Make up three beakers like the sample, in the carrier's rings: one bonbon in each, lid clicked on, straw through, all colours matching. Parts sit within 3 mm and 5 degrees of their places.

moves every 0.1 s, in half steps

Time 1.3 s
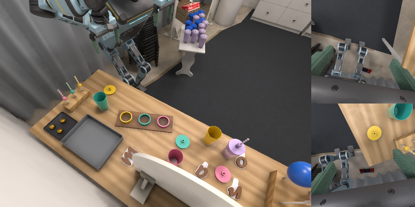C557 R450625413500600500432501426110e380592438 L517623470500600499433499426110e549595535

hold
R500496500 L500496500e503506495
R499484502e499496490 L499484502e507510485
R499468502e497488486 L497468501e505506480
R498456499498500499500e499474490 L498456499498500499500e501496479
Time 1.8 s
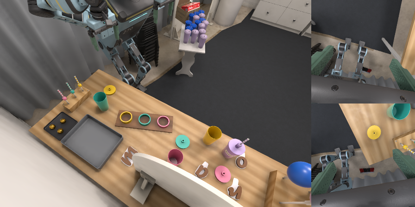C557 R450620413501600500432501426110e380590437 L517618470500600499433499426110e550596532

R500448500e502464497 L499446502e493482484
R499450502e503462499 L499448502e491470492
R499456502e501464498 L500458500e491464499
R500462500e501464498 L500462500e493462503
R501462498e500462500 L500462500e493460503
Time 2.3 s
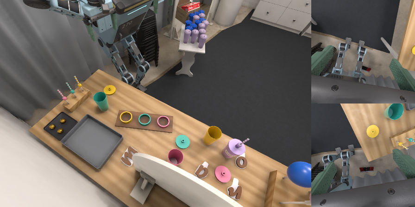C557 R450607413501600500432500426110e380580437 L517605470500600499433499426110e548588531

R500460500e499460502 L500460500e493458503
R500460500e499460502 L500460500e493458503
R500460500e500460500 L500460500e493460503
R501462498e500458500 L501464498e493462503
R501474498e498462499 L503474499e498466503
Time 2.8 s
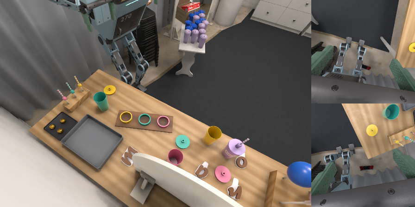C557 R450596413501600499432500426110e380569437 L517594470500600499433499426110e546577531

R503490499502500501500e499476497 L504490498502500501500e501480503
R503500499e500494496
R501502498
hold
hold
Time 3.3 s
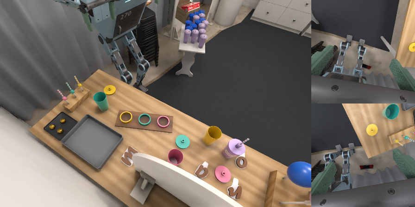C557 R450596413500600500432501426110e380566436 L518594469499600500433499426110e547575532

hold
L500500500 B504500497
B515501490
B529502481
B542503473
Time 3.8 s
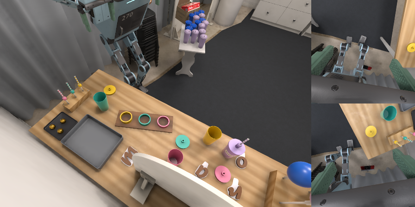C557 R450596410501600500430501428110e382566434 L519594465500600499431499428110e551575525

B552504466
B558504462
B559503462
B556503464
B549503468
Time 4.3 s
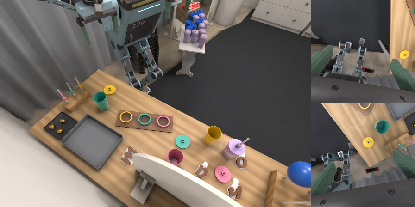C557 R455596390501600500421501439110e390566424 L531594434499600500422499438110e569575491

B539502474
B526502482
B512501491
B504501495
B505503489
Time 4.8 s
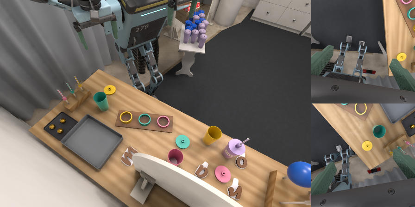C557 R454596382501600500417501444110e392566420 L533594421500600500418499443110e576575475

B511506477
B518509466
B524511457
B530512449
B534514441
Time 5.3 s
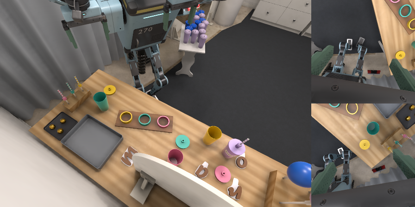C557 R445596381501600500410501457110e389566427 L529594407499600500410499456110e579575457

B537516434
B540517429
B542517425
B543517423
B543517422
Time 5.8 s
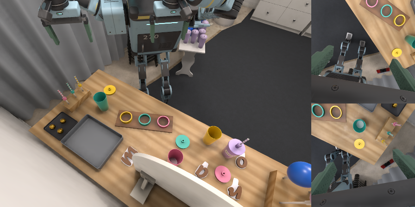C557 R428596381501600500401501484110e388566441 L516594383499600500401499483110e578575418

B543518421
B543518423
B541517426
B538516431
B535515437
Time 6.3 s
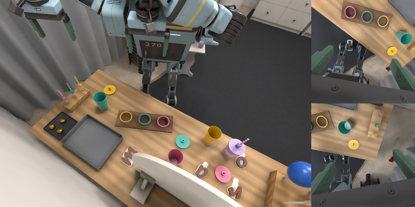C557 R412596386501600500401501512110e390566456 L497594364499600500401499511110e566575380

B531513444
B527511451
B522510460
B516508470
B511505481
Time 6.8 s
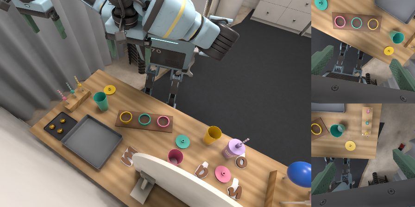C557 R404596391501600500404501528110e393566464 L484594356500600500404499527110e553575359

B505502491
hold
hold
hold
hold
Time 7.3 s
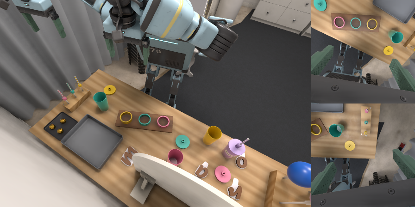C557 R403596392500600500404501529110e393566465 L483594356499600500404499528110e552575357

hold
hold
hold
R502522508494504499469 L517512496500500500469e521498492
R503546514487508499500 L534526490e547496484
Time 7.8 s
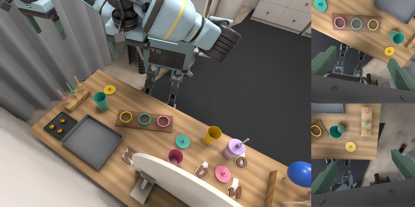C557 R403600393501600497405502531097e392568466 L486596355499600500404499528093e554574357

R504570521480510497500 L554540484e575492481
R505586526475510494500 L569550479e592488484
R505588522475506491500 L572552478e588500483
R506578513477504491500 L563548482
R508576502479502489500 L561546481
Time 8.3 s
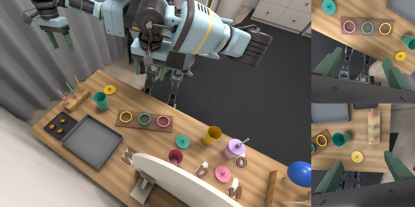C557 R404621398506597475408515535079e380599478 L503609350499600500404499528079e576575351

R513584487480498487500 L567550478
R516590474479494485500e501654484 L576556476
R520588463483492482500 L578560475
R526584455488492485500 L580560477
R528564454494492491500 L568550481
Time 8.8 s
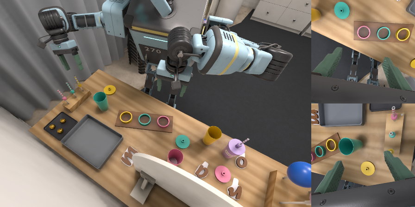C557 R410645389521589461409533526079e380634475 L524625344499600500404499527079e597586348

R527544460499494494500e491450504 L552538485e553522505
R525536464502496497500e487392506 L545532488e544516508
R523532470506496499500e491348499 L543532487
R524526477508498502500e505332480 L541530487
R528522482511498505500 L538528488
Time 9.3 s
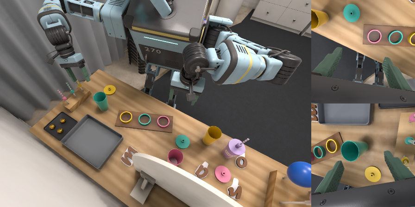C557 R416653381523591464409533524079e378604474 L535633341499600500404499528079e610592349

R529520483513498506500 L538528488501500498500
R528520482512498507500 L538528488
R536522484519498512500 L553540483
R545526488527500517500 L572554478
R551530489530500521500 L584562474
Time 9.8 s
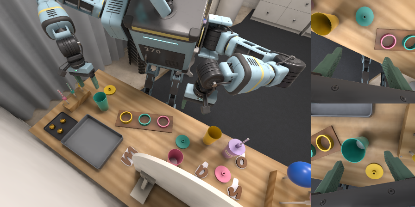C557 R427661376512598484405516528079e386578451 L551645335500600500404500527079e623600353

R548532490529498522500e557448380 L584564474e567536539
R537532493522498518500e541484403 L583562476e563532543
R525530497516500512500e521508431 L580562477
R514520499509500505500e509512463 L577560477
R506506499503500502500e500506488 L575556478
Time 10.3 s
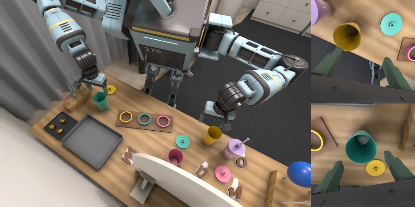C557 R435668375500600500404500528079e396573428 L573662328500600500404500527079e639609365

R500500500e498502499 L560542483
L538528488
L519516493
L507506497
hold
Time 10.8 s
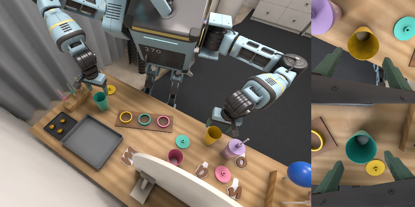C557 R435668375500600500404500529079e396573428 L581668326500600500404500528079e644613370

hold
R499514490e494516491
R497532482e486536480
R497550486e481550477
R500556493498500499500e482552480
R501548498e488540485
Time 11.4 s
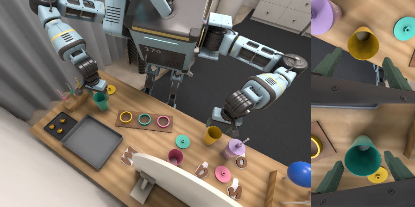C557 R435678372500600500404500529079e392583423 L581668326500600500404500527079e644613370

R500532500e495524490
R500516500e496514495
R500504500
hold
hold
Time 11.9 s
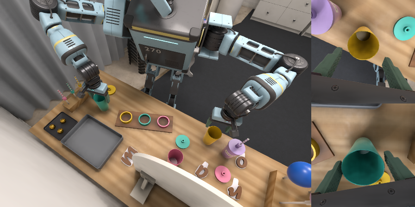C557 R435682372500600500404500529079e391586422 L581668326500600500404500527079e644612370

R500500500500500500484
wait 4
R500500500500500500496
hold
hold
R500486500
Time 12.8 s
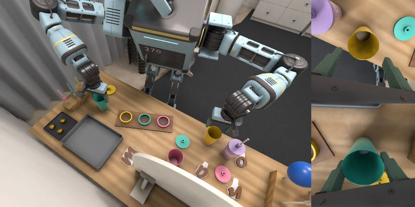C557 R435682372500600500404500529066e391586422 L581668326500600500404500527079e644612370

R500472500
R500468500
R497470501499500502500
R489472498498502508500
R477472495496504514500
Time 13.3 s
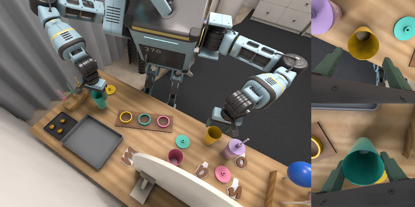C557 R433674372498600499404498529066e392582425 L581668326500600500404500527079e644612370

R462458493493508524500
R448442494491510530500
R439428496489510533500
R435422502489510533500
R435416507488510530500
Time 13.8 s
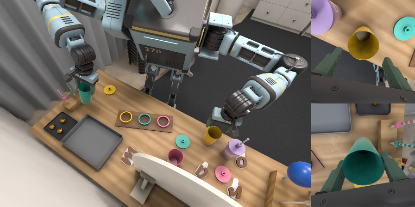C557 R419658371471595491411477538066e394572433 L581668326500600500404500527079e644612370

R435412510488510528500e500474554
R433412513489510526500
R430416518491510523500
R427428530490510520500
R425438541490510517500
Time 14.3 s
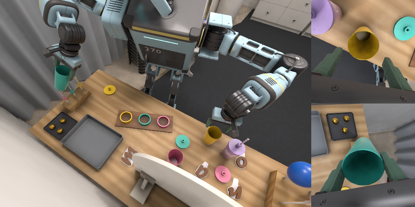C557 R401635376450585485422462549066e393567450 L581668326500600500404500527079e644612370

R425448553487510510500
R430458560485508505500
R447472556482504496500e456598598
R462482547479500489500e454632582
R478494531479496485500
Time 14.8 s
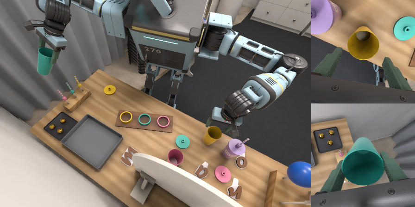C557 R384624391449582474425471559066e383589476 L581668326500600500404500527079e644613370

R495504511478492482500
R510514495479490480500
R523524486479490477500e493638470
R532532475478490475500e503600483 L500500500
R541538460478488475500e507562497
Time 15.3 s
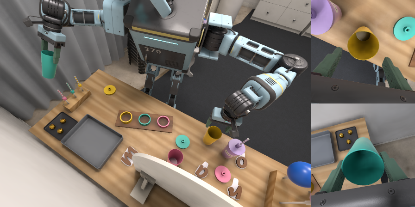C557 R387629390469583453416500555066e378627473 L581668326500600500404500527079e644613370

R551542447480488476500e506538494
R560548436484490476500e501518484
R561548434489492479500
R548538449496494483500e493456489
R536530464500496488500e495480478
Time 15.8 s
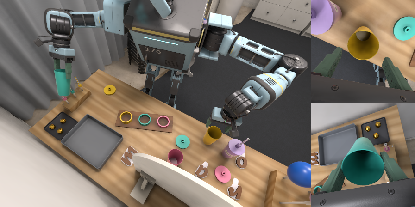C557 R401641374489581442415522547066e378627471 L581668326500600500404500527079e644613370

R532528468499498490500
R538530465502498489500
R557538460506498487500
R577542456508498484500
R591542462512498481500
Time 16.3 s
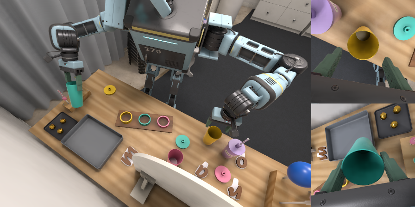C557 R415651364500583445417531546066e380641453 L581668326500600500404500527079e644613370

R598540471513496480500
R602536483514492478500
R606532492513490475500
R608528500511490474500
R608526508511488474500
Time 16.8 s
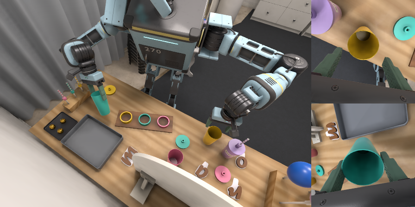C557 R444660360522587456422543545066e390654434 L581668326500600500404500527079e644613370

R608522512509488475500e542546462
R607520517507488476500e546546467
R608518522506488478500
R608516522505488480500
R606516518506488483500
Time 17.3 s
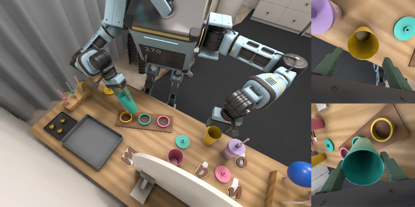C557 R471666363543583465427555541066e402665424 L581668326500600500404500527079e644612370

R603512512507488488500
R604506503509490496500
R593500494512490507500
R565490486514488520500e559460407
R538482481514488527500e539430409
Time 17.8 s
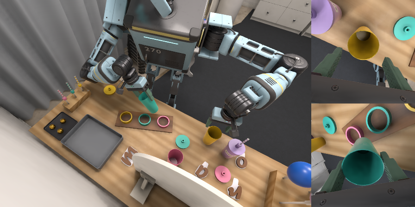C557 R499667364546587480422550538066e419665405 L581668326500600500404500527079e644613370

R514482478512488531500e524416423
R497488475511488532500e516414439
R488492474511488532500e513418452
R483496471511488532500e515422457
R480500471510490534500e516426463
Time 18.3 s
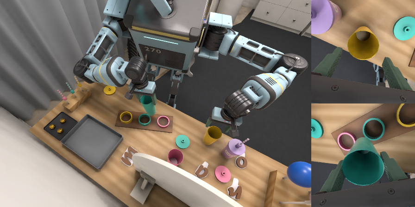C557 R499664357519598494408520532066e424643388 L581668326500600500404500527079e644612370

R479502473507492530500e518432471
R483500478504494524500e514448481
R487500487504496517500e512466488
R493500493
hold
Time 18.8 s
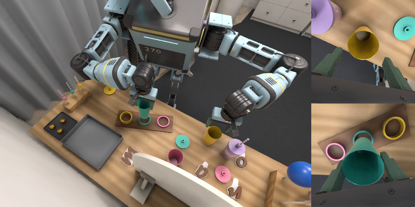C557 R495664352500600500404500528066e428630383 L581668326500600500404500527079e644612370

hold
hold
R502514501e496492500
R502528501e490486501
R500540500e489488503
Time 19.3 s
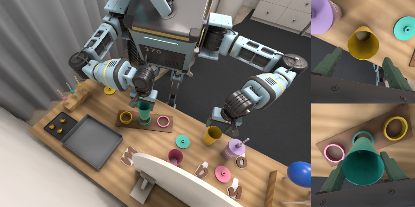C557 R495667352500600500404500528066e426629384 L581668326500600500404500527079e644613370

R500546500500498500500e491494504
R500548500e496506502
R500542500
R500530500
R500520500
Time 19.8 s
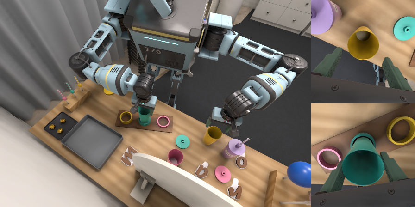C557 R495679352500600500404500528066e425631384 L581668326500600500404500527079e644613370

hold
hold
hold
R500500500500500500514 L499516490
R500498500 L499532483
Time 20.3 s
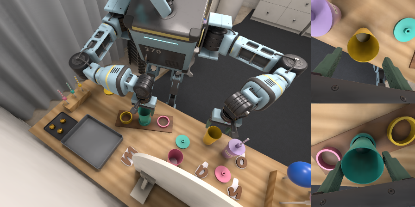C557 R495680352500600499404500528079e425631384 L581670325500600500404500527079e644613369

R500482500 L499550486
R500462500 L500558493
R497450501500502500500 L500550500
R488448500 L499532502
R463456499500502500500 L500516500
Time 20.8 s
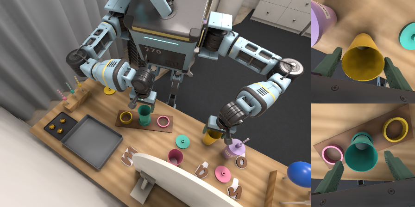C557 R493669352500600499404500528080e424626384 L581682324500600500404500527079e643617368

R437470499500502500460 L500504500500500500484
R417488498500504500460
R402500496500504500460
R396508497502504501500 L500500500
R398514498502504501500
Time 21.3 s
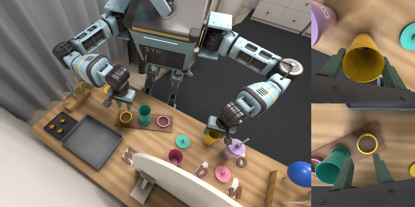C557 R471667351500600500405500532037e408625394 L580682324500600500404500527066e643617368

R401518498500504500500 L500500500500500500496
R399520497500504500500
R398520498502506501500
R398522498
R399524497500504500500
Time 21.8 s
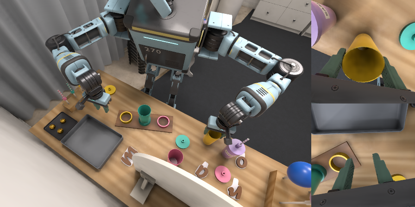C557 R440673351500600500407500536037e394627409 L581682324500600500404500527066e643617368

R399526497500504500500
R401526498499504502500
R401526498499506502500
R401526498
R401528498499504502500
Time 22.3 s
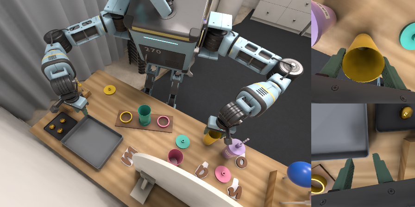C557 R412680350500600500408500539037e386628422 L581682324500600500404500527066e643617368

R401528498499504502500
R402526496497504501500e489498526
R406526496497504501500e492496516
R415526497499504502500
R437520499499504502500
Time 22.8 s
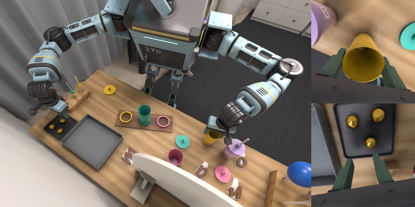C557 R389687350500600498410500543037e384629427 L580682324500600500404500527066e643617368

R459512498
R479504499
R496502500499500502500
R500500500
hold
L500498500
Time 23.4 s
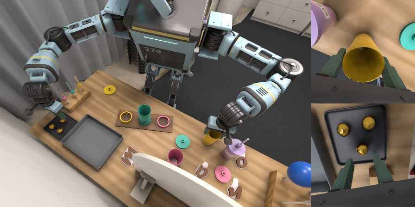C557 R383689350499600498410500544037e383629428 L581682324500600500404500527066e643617368

L498482499
L494462499
L476448497
L453444492
L428452487
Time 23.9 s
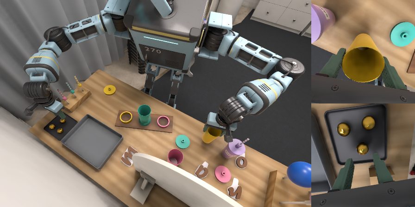C557 R383688350499600497410500544037e383629428 L575672323500600500404500527066e640614365

L411464485
L402474484
L400482483e419484445
L400490483e417486451
L397492484e414490457
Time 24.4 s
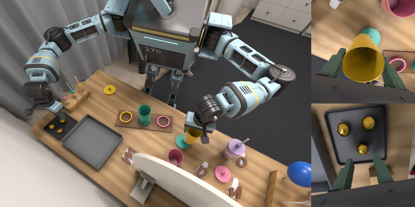C557 R383689350499600497410500544037e383629428 L549665318500600501404500527066e619610350

L397496484
L398498482
L399500485
L397500488
L397500495e402494487
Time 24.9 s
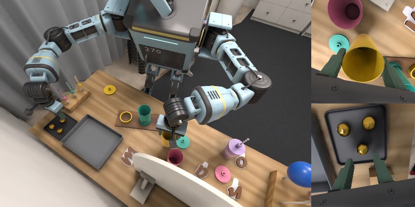C557 R383689350499600497410500544037e383629428 L521664314500600501404500527066e593610341

L396500504497500501500
R500500500 L398498513
L401502524
L405500536
L410500548e423494514
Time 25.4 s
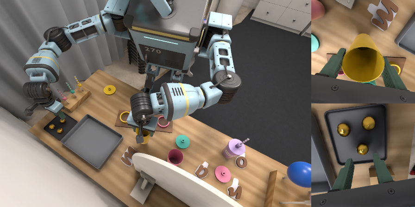C557 R383689350499600498410500544037e383629428 L493664319500600500404500527066e567610342

L418498560
L427498570
L438500582
L448502588
L458500587e463492515
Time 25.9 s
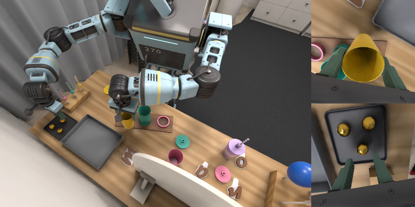C557 R383688350499600497410500544037e383629428 L475664337500600500404500527066e551610346

L467500581
L480500563
L488500542
L495500520
L499500506
